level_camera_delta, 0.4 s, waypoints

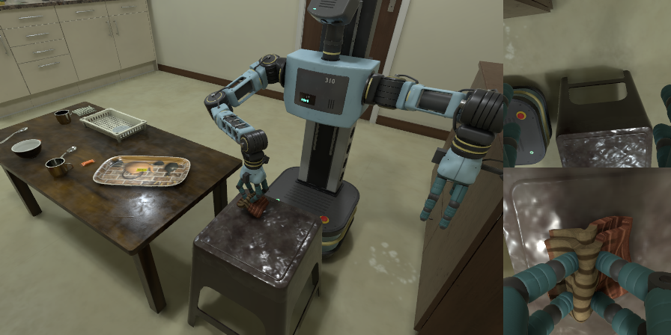R 13 665 775, 0 100 0, 83 0 -56, 8, tips 18 -12 131, 19 13 131, -19 9 129, -19 -17 130. L 428 427 483, 0 100 0, -61 0 -79, 112, tips 19 66 131, 19 -66 131, -19 -66 131, -19 66 131. Camera 705, 1 57 82, 100 -1 0

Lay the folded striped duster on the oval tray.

R459449519500499500492t500514494i500479490m500485492r500515494 L500500500500500500500
